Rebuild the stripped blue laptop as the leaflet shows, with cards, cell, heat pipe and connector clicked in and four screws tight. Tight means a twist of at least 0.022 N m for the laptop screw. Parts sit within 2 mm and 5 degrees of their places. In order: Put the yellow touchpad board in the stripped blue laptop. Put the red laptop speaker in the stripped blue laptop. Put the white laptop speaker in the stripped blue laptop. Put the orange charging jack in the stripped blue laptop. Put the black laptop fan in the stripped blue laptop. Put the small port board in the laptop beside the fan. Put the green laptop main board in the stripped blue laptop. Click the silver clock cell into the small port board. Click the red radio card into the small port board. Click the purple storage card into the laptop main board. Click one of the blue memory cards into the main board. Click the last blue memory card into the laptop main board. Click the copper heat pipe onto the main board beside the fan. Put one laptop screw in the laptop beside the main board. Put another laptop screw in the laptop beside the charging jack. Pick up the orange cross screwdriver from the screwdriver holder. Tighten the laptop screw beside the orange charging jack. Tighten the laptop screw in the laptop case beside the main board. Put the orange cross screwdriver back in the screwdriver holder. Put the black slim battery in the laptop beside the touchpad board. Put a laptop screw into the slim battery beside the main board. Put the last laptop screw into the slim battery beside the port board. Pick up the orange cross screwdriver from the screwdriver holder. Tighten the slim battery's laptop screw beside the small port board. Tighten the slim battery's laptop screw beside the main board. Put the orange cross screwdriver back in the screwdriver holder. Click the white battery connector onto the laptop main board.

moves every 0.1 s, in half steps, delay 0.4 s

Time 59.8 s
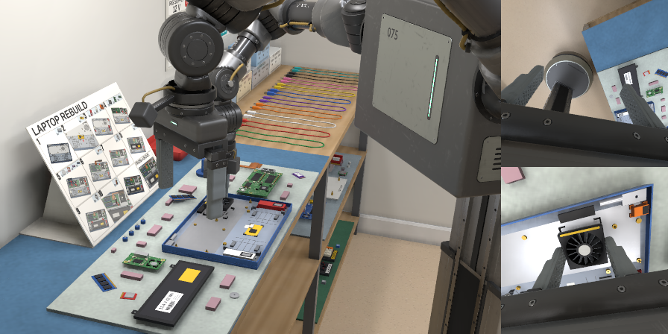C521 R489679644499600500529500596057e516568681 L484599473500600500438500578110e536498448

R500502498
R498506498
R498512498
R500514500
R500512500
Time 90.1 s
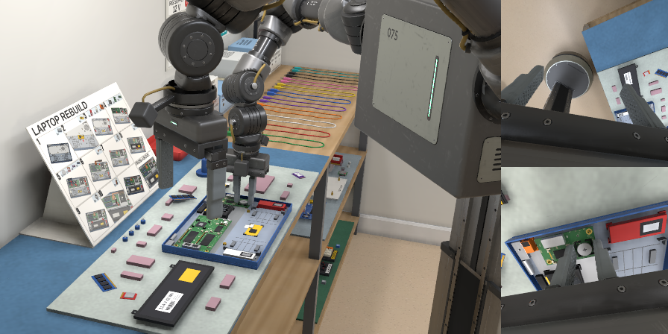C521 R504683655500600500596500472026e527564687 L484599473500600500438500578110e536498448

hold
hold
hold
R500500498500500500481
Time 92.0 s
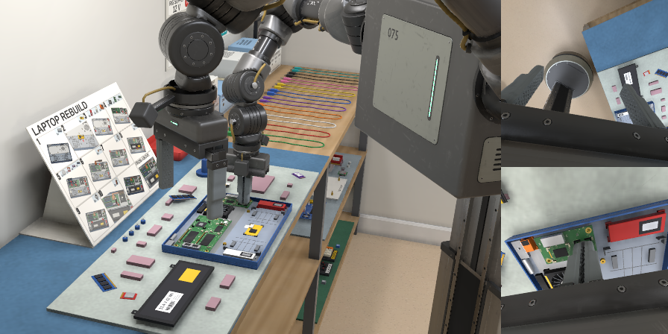C521 R505682655500600500596500471003e527564687 L484599472500600500438500578110e536498448

hold
hold
R500484498500500500524
R497468494
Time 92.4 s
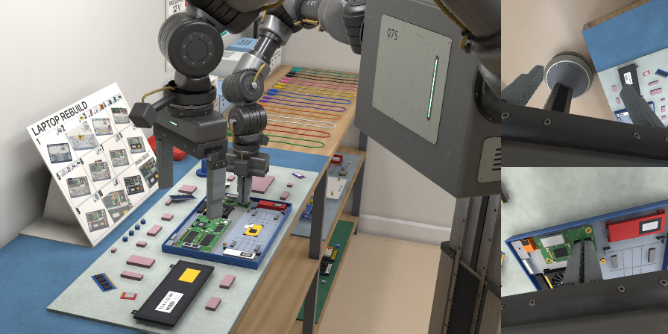C521 R504682655500600500596500472003e527564687 L484599473500600500438500578110e536498448

R488460477500498500500
R478464454
R462476423500496500500
R446490399500494500500e406524450
R439500385500492500500e385524432
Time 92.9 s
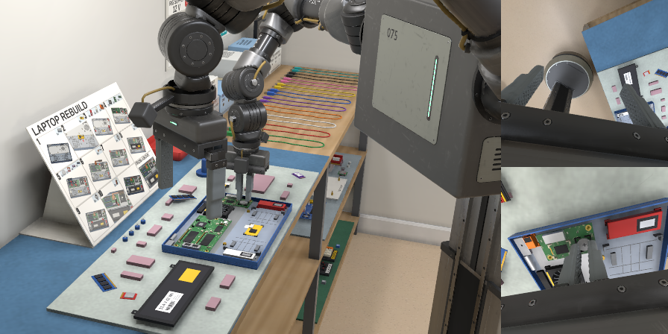C521 R504679655500600500596500471019e529563688 L484599473500600500438500578110e536498448

R436500380500494500500
R440500377500494498500
R440498377500494500500
R440498377500494500500
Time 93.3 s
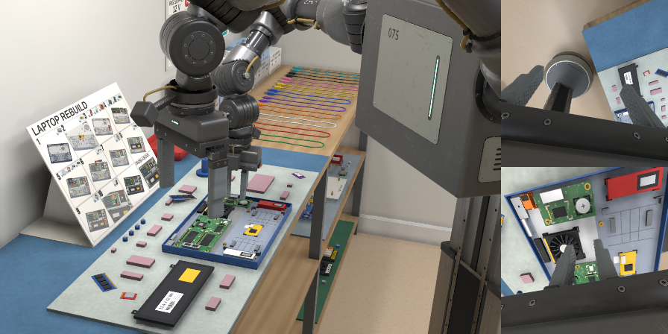C521 R498674641500600500597500474027e519566683 L485599473500600500438500578110e536498448

R438498378500494500500e413512390
R438500378500492500500e421508385
R438500376500492500500e430506380
R440498377500494500500
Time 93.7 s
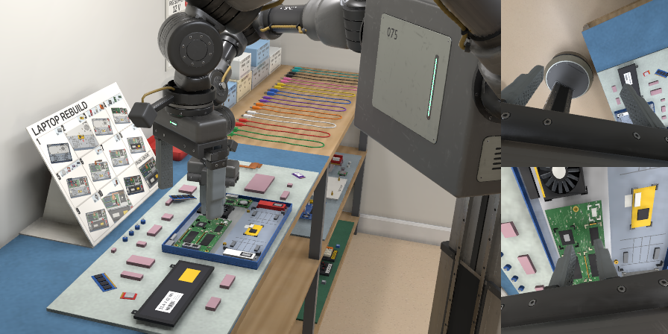C521 R485674617500600500598500479027e497570666 L484599473500600500438500578110e536498448

R440498379500494500500
R440498379498494500500
R440500379498492502500
R441500385500494502500
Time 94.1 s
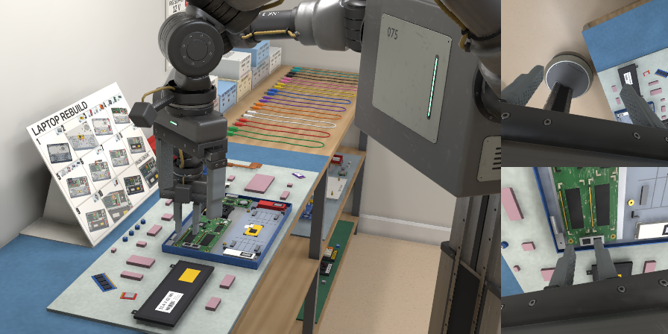C521 R472674592500600500599500483027e480573643 L484599473500600500438500578110e536498448

R445504389500494502500
R455516410500496500500
R469528437500496500500e502516422
R485530469e504514452
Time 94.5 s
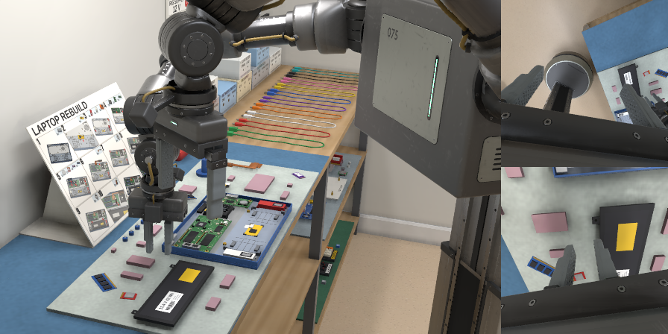C521 R460674568500600500599499488027e472574619 L484599473500600500438500578110e536498448

R493522489
R498512502
hold
hold
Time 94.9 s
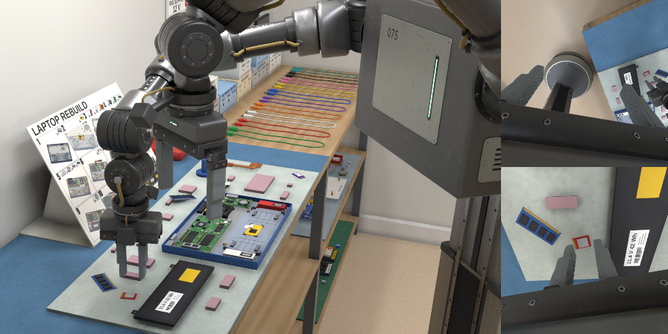C521 R451677550501600500600499491027e471577598 L484599472500600500438500578110e536498448

hold
hold
R500500500
hold
